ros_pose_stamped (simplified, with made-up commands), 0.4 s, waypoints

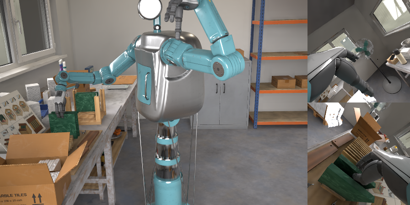R 527 -258 150, 0 0 -100, 44 90 0, 9, tips 15 37 123, 23 61 125, 7 61 124. L 215 563 631, 40 32 -86, -57 -64 -51, 96, tips 15 12 123, 21 -106 124, 4 -106 125. Base. Camera 630 1431 666, -35 -90 -27, -93 37 -3
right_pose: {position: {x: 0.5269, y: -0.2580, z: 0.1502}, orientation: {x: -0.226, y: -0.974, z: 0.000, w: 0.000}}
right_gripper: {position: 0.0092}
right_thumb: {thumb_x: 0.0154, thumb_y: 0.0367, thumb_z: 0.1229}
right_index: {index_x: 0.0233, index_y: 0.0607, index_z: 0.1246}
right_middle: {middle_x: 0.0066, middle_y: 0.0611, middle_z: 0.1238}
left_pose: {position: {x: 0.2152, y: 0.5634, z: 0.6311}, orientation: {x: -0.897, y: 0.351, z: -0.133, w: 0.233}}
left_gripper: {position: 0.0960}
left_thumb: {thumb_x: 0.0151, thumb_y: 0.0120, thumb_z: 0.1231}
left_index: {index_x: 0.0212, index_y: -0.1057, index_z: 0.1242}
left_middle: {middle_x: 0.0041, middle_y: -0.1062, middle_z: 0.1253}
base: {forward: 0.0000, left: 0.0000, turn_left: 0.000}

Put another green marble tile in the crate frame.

right_pose: {position: {x: 0.5270, y: -0.2578, z: 0.1762}, orientation: {x: -0.226, y: -0.974, z: -0.001, w: 0.000}}
right_gripper: {position: 0.0000}
right_thumb: {thumb_x: 0.0184, thumb_y: 0.0616, thumb_z: 0.1117}
right_index: {index_x: 0.0212, index_y: 0.0468, index_z: 0.1195}
right_middle: {middle_x: 0.0059, middle_y: 0.0501, middle_z: 0.1188}
left_pose: {position: {x: 0.2152, y: 0.5635, z: 0.6310}, orientation: {x: -0.897, y: 0.351, z: -0.133, w: 0.233}}
left_thumb: {thumb_x: 0.0151, thumb_y: 0.0119, thumb_z: 0.1231}
base: {forward: -0.0003, left: -0.0001, turn_left: 0.000}
